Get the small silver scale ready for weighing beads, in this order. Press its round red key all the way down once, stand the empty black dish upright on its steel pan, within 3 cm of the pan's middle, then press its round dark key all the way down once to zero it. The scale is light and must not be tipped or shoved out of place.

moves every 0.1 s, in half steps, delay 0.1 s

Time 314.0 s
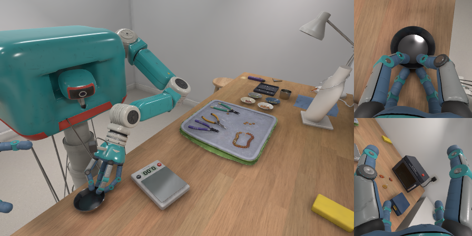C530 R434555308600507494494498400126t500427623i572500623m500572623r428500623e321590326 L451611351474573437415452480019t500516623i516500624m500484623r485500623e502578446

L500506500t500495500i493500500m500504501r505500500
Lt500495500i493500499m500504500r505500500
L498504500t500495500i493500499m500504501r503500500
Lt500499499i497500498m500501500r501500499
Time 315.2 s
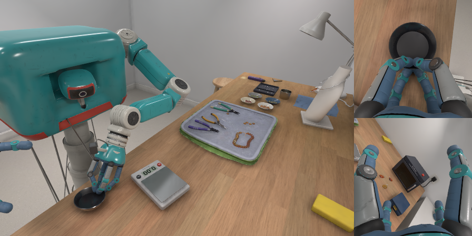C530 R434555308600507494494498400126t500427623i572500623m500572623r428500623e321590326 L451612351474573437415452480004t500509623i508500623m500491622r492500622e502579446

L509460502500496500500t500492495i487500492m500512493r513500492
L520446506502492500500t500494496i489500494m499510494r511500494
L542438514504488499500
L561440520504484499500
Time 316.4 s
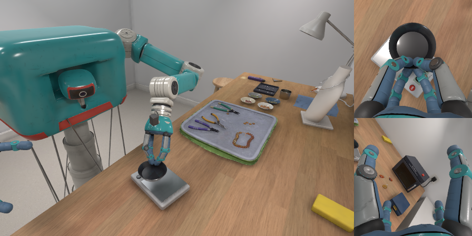C530 R434555308600507494494498400126t500427623i572500623m500572623r428500623e321590326 L490596363493579439423456453005t500509623i508500623m500491622r492500623e517566463

L527532511502490500500
L509524504
L502516502
L498510500i489499494m499510494
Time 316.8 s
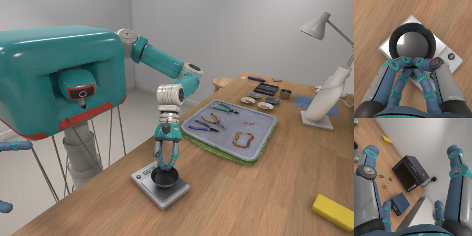C530 R434555307600507494494498400126t500427623i572500623m500572623r428500623e321590326 L496603365497579439426457448005t500509623i508500623m500491622r492500623e517569467

L498506500i489499494m499510494
L498504500i489499494m499510494r511499493
Li489499494m499510494r511499493
Li489499494m498510494r511499493
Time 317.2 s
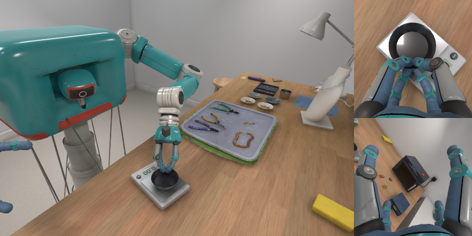C530 R434555308600507494494498400126t500427623i572500623m500572623r428500623e321590326 L496604365497579439426457448005t500509623i508500623m500491622r492500622e516570467

Li489499494m498510494
Li489499494m498510494r511499494
Lt500495498i492499496m499508496r509499496
Lt500498499i497500499m500503499r503500499
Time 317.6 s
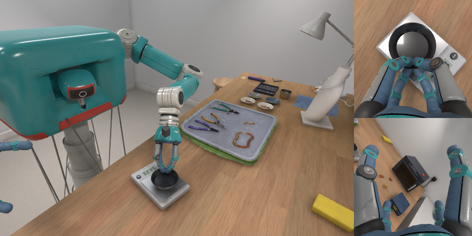C530 R434555307600507494494498400126t500427623i572500623m500572623r428500623e321590326 L496604365497579439426457448005t500509623i508500623m500491622r492500622e516570467

L498494502t500501500i501500500m500499500r499500500
L498492502t500502500i502500500m500498500r498500500
L500492502t500503499i503500499m500497499r497500499
L501490504t500504500i504500500m500496500r496500500
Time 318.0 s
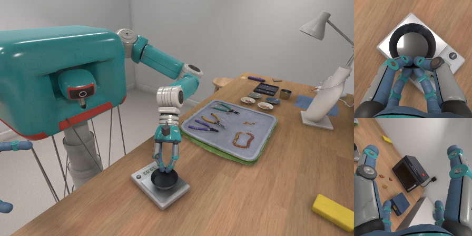C530 R434555308600507494494498400126t500427623i572500623m500572623r428500623e321590326 L496604365497579439426457448008t500511623i510500624m500489622r490500623e516570467

L499484504t500506500i508500499m500493500r494500500
L493478506498500500500m500494501
L485478505496500501500t500502500i504500500m500497501
L461480498494500501500
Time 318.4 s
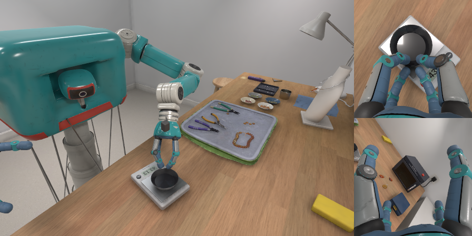C530 R434555308600507494494498400126t500427623i572500623m500572623r428500623e321590326 L495600366497578438426456448021t500517623i517500623m500483623r484500623e517568468

L438486488494500499500
L427498483494502499500
L430510480492502500500
L450516484492500502500
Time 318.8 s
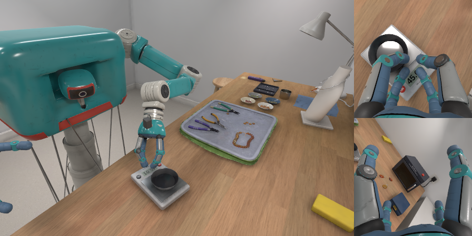C530 R434555307600507494494498400126t500427623i572500623m500572623r428500623e321590326 L481600362496575434426454451020t500517623i517500623m500483623r484500623e514572462

L469514490494500501500
L485506497
hold
hold
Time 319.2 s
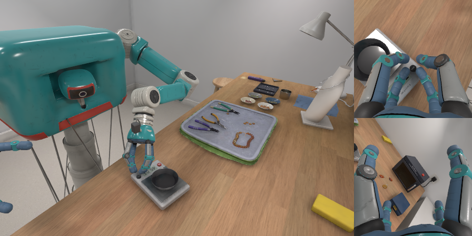C530 R434555307600507494494498400126t500427623i572500623m500572623r428500623e321590326 L476602361496573432426452452020t500517623i517500623m500483623r484500623e512575461

L500498500
Lt500496500i496500500m500504500r503500500
L500502500i495500500m500505500r504500500
L500506500t500496500i495500500m500505500
L500508498t500496500i494500500m500505500r504500500
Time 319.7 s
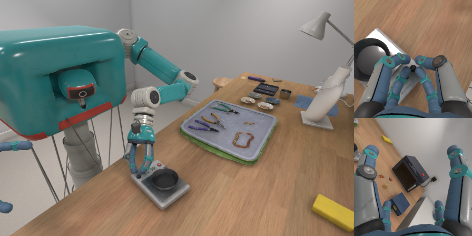C530 R434555308600507494494498400126t500427623i572500623m500572623r428500623e321590326 L477603361496573432426452452014t500513623i514500623m500486623r486500623e512576461

L500508498t500496500i494500500m500505500r504500500
L498508500t500496501i494500500m500505500r504500501
L498508500t500496500i494500499m500506499r504500500
L498508500t500495500i494500500m500506500r505500500
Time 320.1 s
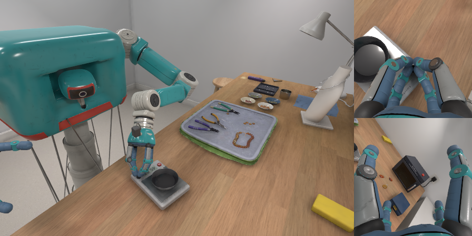C530 R434555308600507494494498400126t500427623i572500623m500572623r428500623e321590326 L477605361496573432426452452004t500509624i508500624m500491624r490500624e511577461

L500508500t500494499i495500499m500506499r506500499
L500510502r505500500
L500512502t500495498i492500496m500506497r505500498
L500498500500500500500t500494497i489500495m500508496r507500497
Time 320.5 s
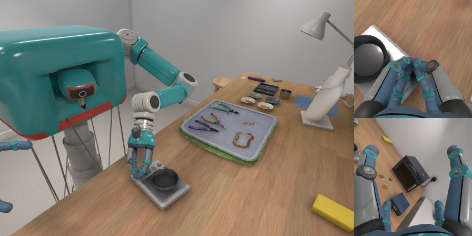C530 R433555308600507494494498400126t500427623i572500623m500572623r428500623e321590326 L476606361496573432426452453000t500507625i508500625m500493624r493500624e511578461

Lm500508496r507500496
Li490500495
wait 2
Li491500495r506500497
L500500502502498500500
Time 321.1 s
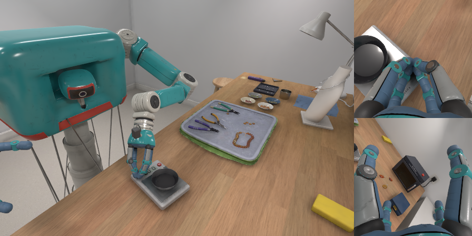C530 R434555308600507494494498400126t500427623i572500623m500572623r428500623e321590326 L477606360496573432426452453000t500507624i507500625m500493624r493500624e511578461

L500490502
L500476502r506500496
L500474500m500507496
hold
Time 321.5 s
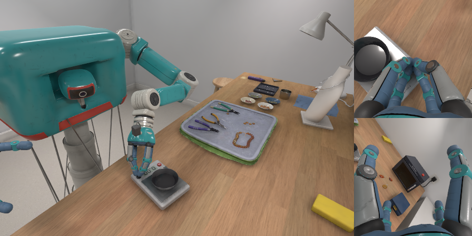C530 R434555308600507494494498400126t500427623i572500623m500572623r428500623e321590326 L477603361496573432427452452000t500507624i507500625m500493624r492500624e511576460

Lt500495497
Li492500495r506500497
hold
L498482502t500499498i497500497m500502497r502500498
L499462504t500511499i509500499m500490499r490500500
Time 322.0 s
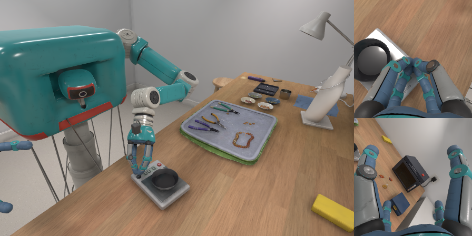C530 R434555308600507494494498400126t500427623i572500623m500572623r428500623e321590326 L477602361496574432427452452000t500507624i507500625m500493624r492500623e511576460

L500444510t500522500i521500499m500479499r480500500
L502434520t500517499i523500499m500477500r479500500
L502434528t500514499i517500500m500483500
L501442533
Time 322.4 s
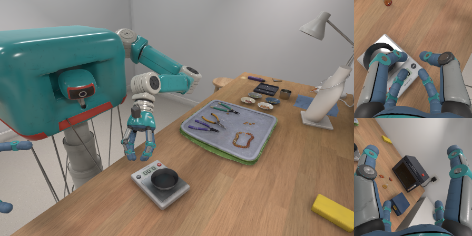C530 R434555308600507494494498400126t500427623i572500623m500572623r428500623e321590326 L477588365496573432427452452040t500526623i527500623m500473623r474500623e515568461

L501454535t500504500m500497500
L501462535r499500500
L500470531
L501474526t500499500i499500500m500501500
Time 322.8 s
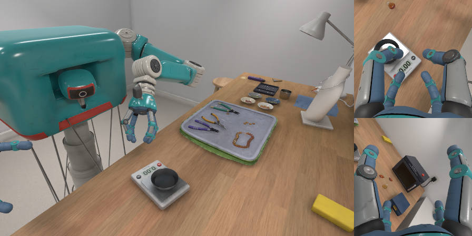C530 R434555308600507494494498400126t500427623i572500623m500572623r428500623e321590326 L477581371497573432426452452046t500530623i530500623m500470623r470500623e517565464

L500482520
L501486516
L500492510
L499496504
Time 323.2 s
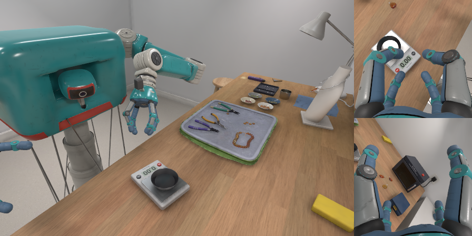C530 R434555308600507494494498400126t500427623i572500623m500572623r428500623e321590326 L478577375496573432426452452045t500529623i529500623m500471623r470500623e519563467

hold
hold
hold
hold
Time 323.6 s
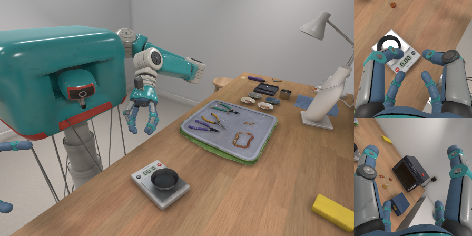C530 R434555308600507494494498400126t500427623i572500623m500572623r428500623e321590326 L477577376496573432426452452045t500529623i529500623m500471623r470500623e519562467

hold
hold
hold
hold
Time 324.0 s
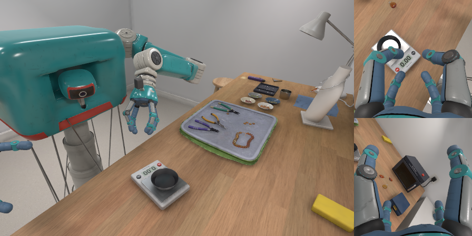C530 R434555308600507494494498400126t500427623i572500623m500572623r428500623e321590326 L477577376496573432426452452045t500529623i529500623m500471623r470500623e519562467

done
